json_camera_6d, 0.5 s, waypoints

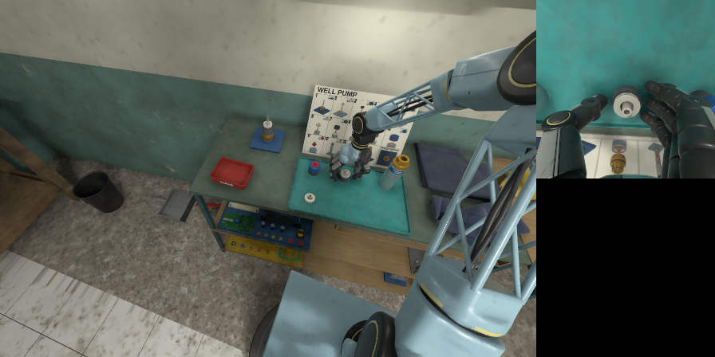R 334 -20 963, 0 59 81, -97 -19 14, 66, tips 0 -43 176, 30 39 178, 0 46 178, -30 39 178. Camera 792, 0 -59 -81
{"arm": {"position": [0.334, -0.020, 0.963], "rotation": [-0.231, 0.785, -0.575, -0.973, -0.187, 0.136], "gripper": 0.066, "thumb": [0.000, -0.043, 0.176], "index": [0.030, 0.039, 0.178], "middle": [0.000, 0.046, 0.178], "ring": [-0.030, 0.039, 0.178]}}

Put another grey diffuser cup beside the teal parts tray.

{"arm": {"position": [0.334, -0.032, 0.947], "rotation": [-0.231, 0.785, -0.575, -0.973, -0.186, 0.137], "gripper": 0.069, "thumb": [0.000, -0.046, 0.176], "index": [0.030, 0.043, 0.178], "middle": [0.000, 0.046, 0.178], "ring": [-0.030, 0.043, 0.178]}}
